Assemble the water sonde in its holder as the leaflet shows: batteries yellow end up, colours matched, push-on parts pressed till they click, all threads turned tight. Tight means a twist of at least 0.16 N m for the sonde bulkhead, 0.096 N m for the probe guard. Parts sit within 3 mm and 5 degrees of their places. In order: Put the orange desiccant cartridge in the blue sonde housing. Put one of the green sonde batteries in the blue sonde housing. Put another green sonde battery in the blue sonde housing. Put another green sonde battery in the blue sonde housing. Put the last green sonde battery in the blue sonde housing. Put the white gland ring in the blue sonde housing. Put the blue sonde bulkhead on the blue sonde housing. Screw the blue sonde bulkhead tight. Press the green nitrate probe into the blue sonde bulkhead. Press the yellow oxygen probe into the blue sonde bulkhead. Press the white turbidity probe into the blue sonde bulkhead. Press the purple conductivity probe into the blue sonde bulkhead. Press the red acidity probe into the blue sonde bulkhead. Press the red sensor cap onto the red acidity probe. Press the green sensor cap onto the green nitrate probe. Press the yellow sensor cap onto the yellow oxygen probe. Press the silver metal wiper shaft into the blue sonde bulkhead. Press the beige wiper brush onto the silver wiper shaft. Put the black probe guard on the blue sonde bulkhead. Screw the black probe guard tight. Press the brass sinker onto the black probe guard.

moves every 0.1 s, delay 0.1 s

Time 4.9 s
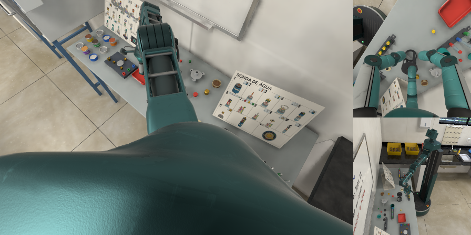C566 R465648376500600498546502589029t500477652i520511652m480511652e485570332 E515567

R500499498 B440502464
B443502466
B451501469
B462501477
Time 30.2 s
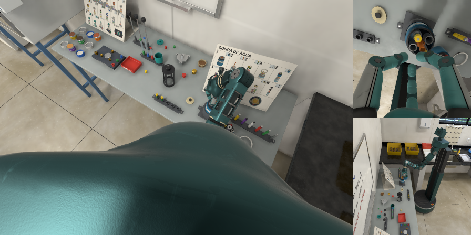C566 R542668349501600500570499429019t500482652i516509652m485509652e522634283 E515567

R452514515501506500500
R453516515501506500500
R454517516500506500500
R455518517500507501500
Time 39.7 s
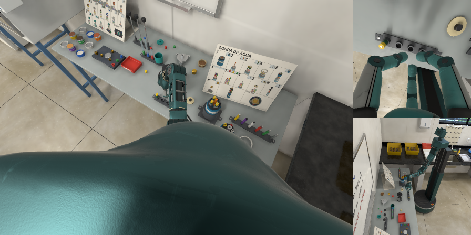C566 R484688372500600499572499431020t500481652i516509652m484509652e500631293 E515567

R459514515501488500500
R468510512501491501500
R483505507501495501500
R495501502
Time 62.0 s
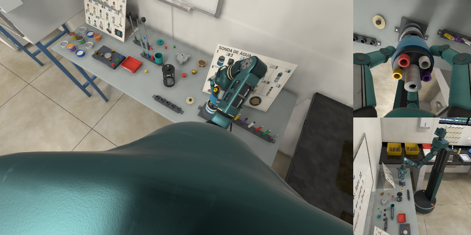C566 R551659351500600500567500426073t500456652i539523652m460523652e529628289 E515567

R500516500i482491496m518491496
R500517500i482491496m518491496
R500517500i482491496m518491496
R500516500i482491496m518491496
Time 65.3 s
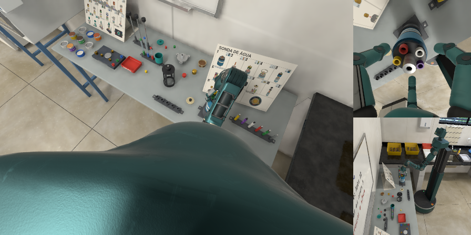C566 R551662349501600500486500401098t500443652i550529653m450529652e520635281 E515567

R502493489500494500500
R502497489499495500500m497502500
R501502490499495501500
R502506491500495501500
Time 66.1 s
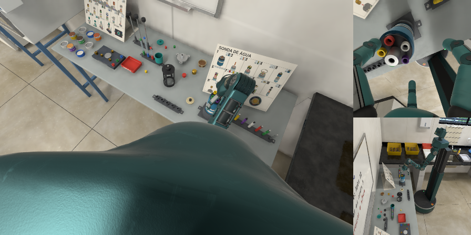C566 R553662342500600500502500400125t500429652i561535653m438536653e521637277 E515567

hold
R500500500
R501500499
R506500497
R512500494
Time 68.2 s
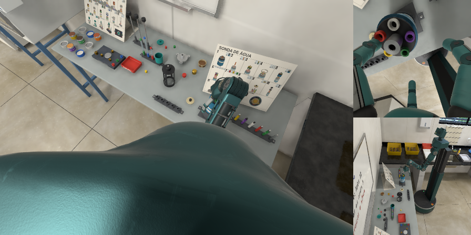C566 R548663341500600500503500400125t500429652i561535653m438536653e518638274 E515567

R526500489
R521500480
R511500474t500501500
R501500471t500502500
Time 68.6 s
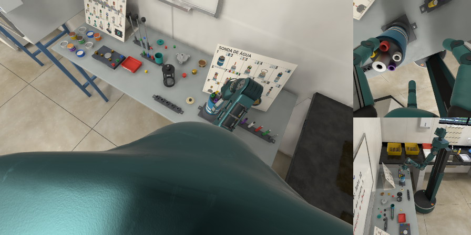C566 R558663337500600500503500400127t500426652i561535653m438536653e523637274 E515567

R490500474t500503501
R481500479t500504501
R474500488
R471501497
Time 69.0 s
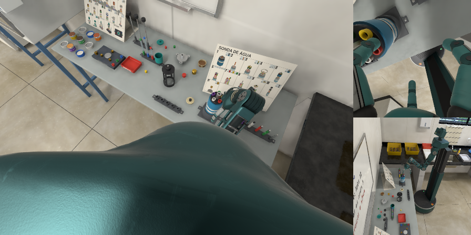C566 R556663327500600501503501400126t500427652i561535653m438536653e519640267 E515567

R472501510t500502500
R477500519t500501500
R488500526t500499500
R498500529
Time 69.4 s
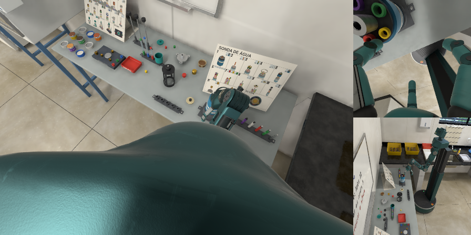C566 R545663330500600500503500400123t500432653i561535653m438536653e514641266 E515567

R509500527t500497500
R518500522t500497499
R526500513t500497499
R529500503
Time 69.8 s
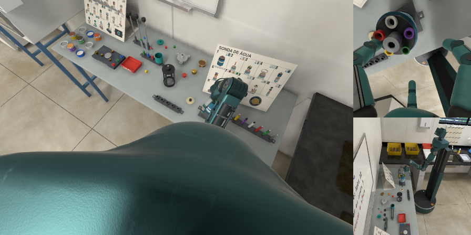C566 R547664340500600500503500400125t500430653i561535653m438536653e518638274 E515567

R528500491t500499500
R523500482
R513500475
R503500471
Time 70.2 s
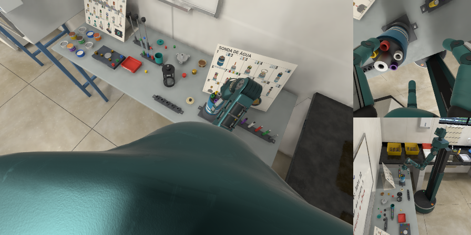C566 R558664338500600500503500400127t500426652i561535653m438536653e523637274 E515567

R492500472t500503501
R483501477
R475501486
R471501496t500503500
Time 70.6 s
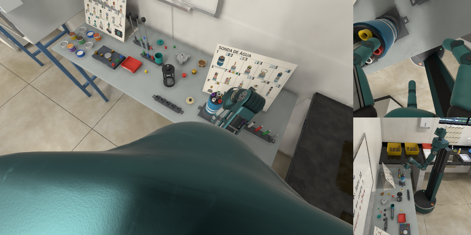C566 R556664327500600501503501400127t500427653i561535653m438536653e519640267 E515567

R472500507
R476500517
R486500524
R496500528t500498500
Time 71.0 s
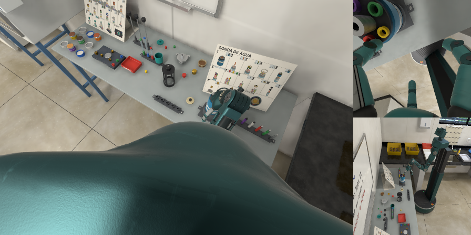C566 R545664329500600500503500400124t500431653i561535653m438536653e514641266 E515567

R503500524t500497500
R507501517
R505500508
R503499502t500498499
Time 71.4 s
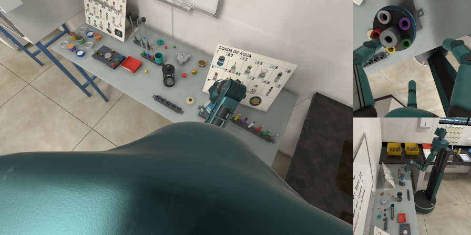C566 R545664338500600500503500400125t500430653i561535653m438536653e516639272 E515567

hold
hold
R500500500
Rt500503500i498499500m502499500
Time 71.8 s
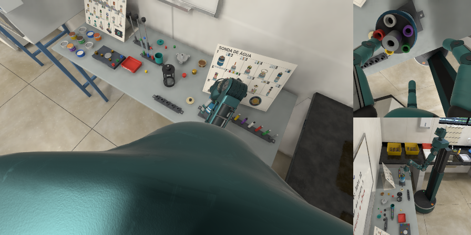C566 R546664339500600500503500400126t500428652i561535653m438536653e517639273 E515567

R501495501500494500500t500506501i496498500m504498500
R501490502500488500500
R502489504500485500500t500504500i496498500m504498500
R503492506500484500500i496498500m504498500
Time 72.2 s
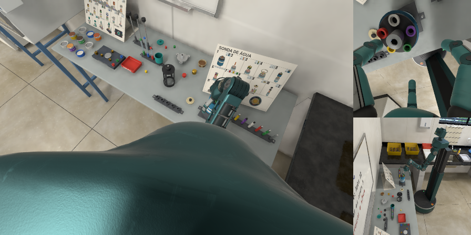C566 R546662339500600500512500401118t500433653i558534653m441534653e518638274 E515567

R503494508500484500500i496498500m504498500
R504496509500484500500t500502500i496498500m504498500
R504499510500485500500t500503500i496498500m504497500
R505502510500485500500t500504500i496498500m504497500
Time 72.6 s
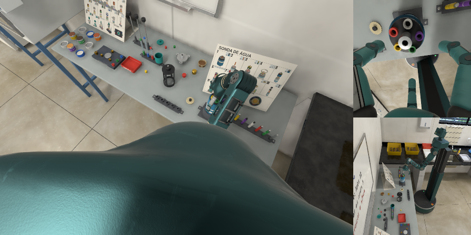C566 R547659342500600500535500406111t500435652i554531653m445532652e522636279 E515567

R505504511500485501500t500504500i496498500m504497500
R504506511500484501500t500503500i496498500m504497500
R504509510500484500500t500503500i496498500m504497500
R504511509500485500500t500503500i496498500m504497500
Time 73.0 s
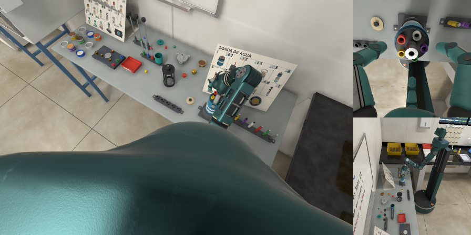C566 R549661347500600500555500417100t500440652i550529653m450529652e526633284 E515567

R504514508500485500500t500504500i496498500m504497500
R503516507501485500500t500504500i496498500m504497500
R502519505501485500500t500504500i496498500m504497500
R501519503500486500500t500504500i496498500m504497500
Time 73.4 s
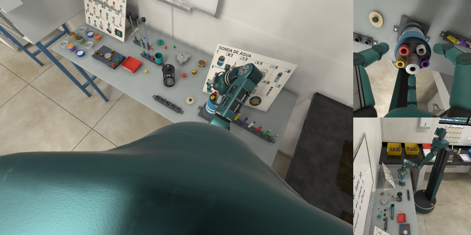C566 R551667351500600500573500431091t500444652i546526653m455526652e528630287 E515567

R501512501500492500500t500505500i496498500m504497500
Rt500505500i496497500m504498500
R500500500500502500500t500505500i496497500m501500500
R500500500500506500500t500505500i496497500
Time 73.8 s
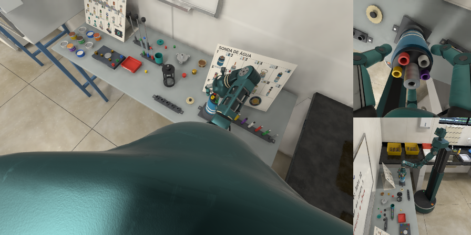C566 R551672351500600500581500441081t500449652i541524653m459524652e529629288 E515567

R500500500500518500500t500505500i500500499
R500500500500531500500t500505500i501500500
R499500500500538500500t500501500i498499500m502499500
R499500499500540499500t500503499i492496499m507496499
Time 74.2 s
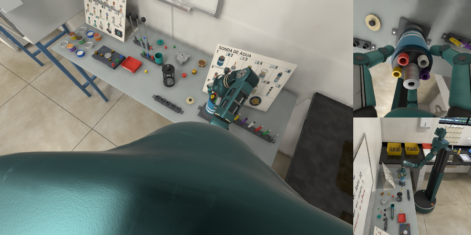C566 R551672351499600500563500423077t500454652i540523652m458524652e527631285 E515567

R500500499500540499500t500507499i487493498m512494498
R500500500500540500500
R500500500500540500500m509495499
R499500500500537500500
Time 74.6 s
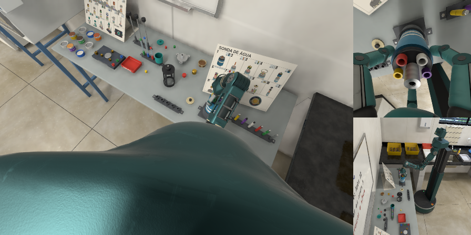C566 R551672351500600500510500401074t500454652i539522652m460523652e521635280 E515567

R499500501501524499500
Rm510494498
R498500500
hold
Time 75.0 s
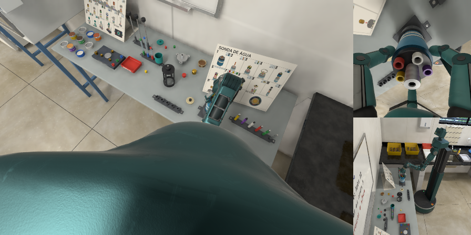C566 R551672351500600501476501403074t500455652i539522653m459524653e518637279 E515567

Rt500505499i492496499m508496499
R498500500500500501500t500502500i497498500m503499500
R498500500500499501500t500499500i501500500m499500500
R499500500499498500500t500499500m499501500
R499499500499498500500t500498500i501501500m498501500
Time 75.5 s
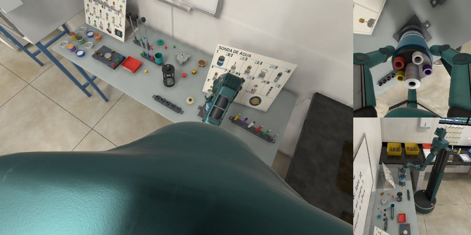C566 R551672351500600501477501403076t500455653i540523653m459524653e518637279 E515567

R499491500t500498500i501501500m497501500
R500481500t500494500i504503500m495503500
R500472500i505503500m497502500
R501469500i503502500
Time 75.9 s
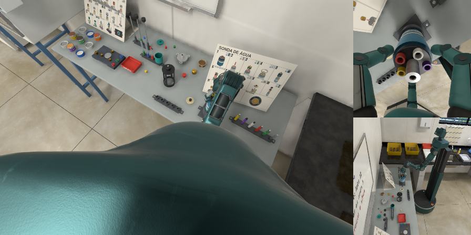C566 R551668351500600500479500402082t500451653i543525653m456525653e519636280 E515567

R501471500
R500476500
R500486500
hold
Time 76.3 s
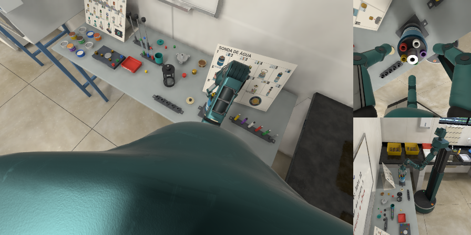C566 R551656351500600500479500402088t500448652i546526653m455526653e521633285 E515567

hold
hold
R510502494500502500500t500506500i495497500m505497500
R522504487500504500500t500511500i491495500m510494500
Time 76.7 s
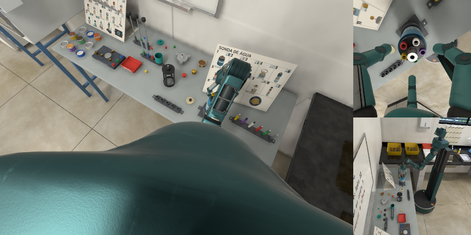C566 R551655351500600500479500402088t500448652i546526653m455526653e522633285 E515567

R533507480500505500500t500512500i490494500m510494500
R540510476500506500500t500512500i489494500m510494500
R544512475500507500500t500512500i489494500m511494500
R544514477500507500500t500512500i489494500m511494500
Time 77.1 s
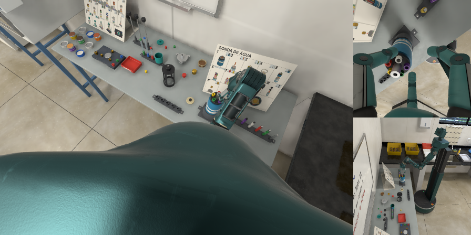C566 R566658342500600500471500404061t500462653i534520653m466520653e526634281 E515567

R543516479500507499500t500512500i489493500m511494500
R542518480500507499500t500512500i488493500m511494500
R543520480500507499500t500502499i497498499m503498499
R543521480500507499500t500506498i492496497m508496497
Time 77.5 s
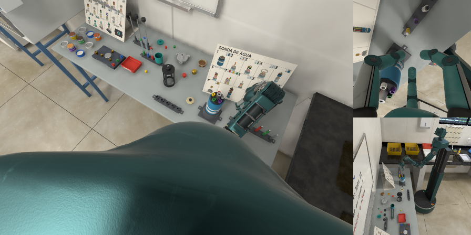C566 R585665333500600500461500408031t500477653i521512653m478512653e532633277 E515567

R543522481500507499500t500503500i496498500m504498500
R543523482500507499500t500502500i496498499m503498499
R542523482500507499500t500504499i494497498m505497498
R542522482500507499500t500499500i501500500m499500500
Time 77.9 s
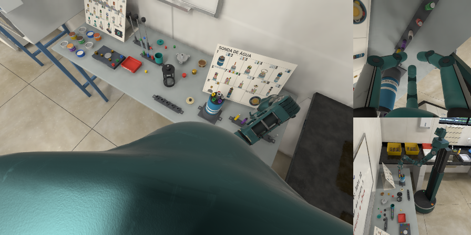C566 R603675325500600500452500412023t500480652i517510652m483510651e540631274 E515567

R542522482500507499500t500502499i497498499m502499499
R541521482500507499500t500499501i502501502m498501502
R535517485501506499500i499499500m500500501
R527512488501504499500t500504499i495497498m504498499
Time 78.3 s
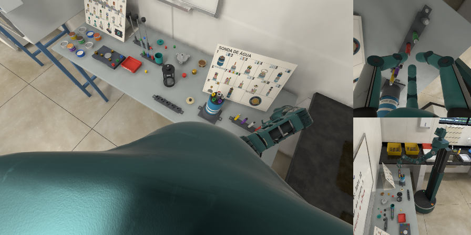C566 R620685317500600500443499418020t500481652i515509652m484509651e550624273 E515567

R514506493500502499500t500500501i501501501m500500501
R504501498
Rt500498501
hold
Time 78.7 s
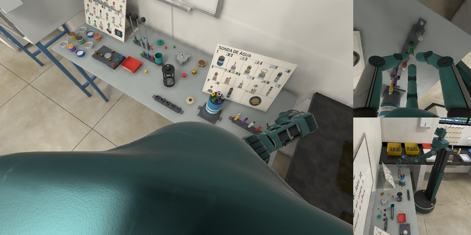C566 R626687315500600500441500420020t500481653i515509652m484509652e556620273 E515567

hold
hold
R500507501
R498514502500500501500
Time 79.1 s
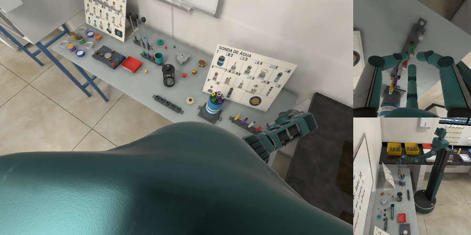C566 R626687315500600500441500420021t500481652i516509653m484509653e556620273 E515567

R498517502
R499517501
R500516500
R500513500
